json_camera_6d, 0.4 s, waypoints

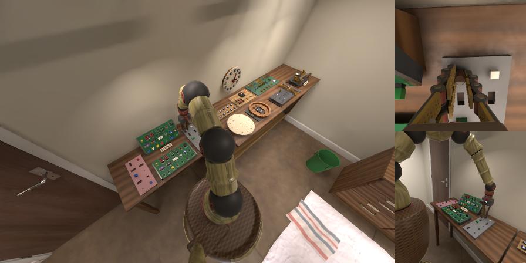R -102 -22 1156, 0 59 81, 78 -51 37, 15. Base. Camera 959, 0 -59 -81
{"arm": {"position": [-0.102, -0.022, 1.156], "rotation": [-0.627, -0.630, 0.458, 0.779, -0.505, 0.372], "gripper": 0.015}, "base": [0.000, 0.000, 0.000]}

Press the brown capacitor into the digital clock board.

{"arm": {"position": [-0.100, -0.033, 1.126], "rotation": [-0.627, -0.630, 0.457, 0.779, -0.506, 0.371], "gripper": 0.009}, "base": [0.000, 0.000, 0.000]}
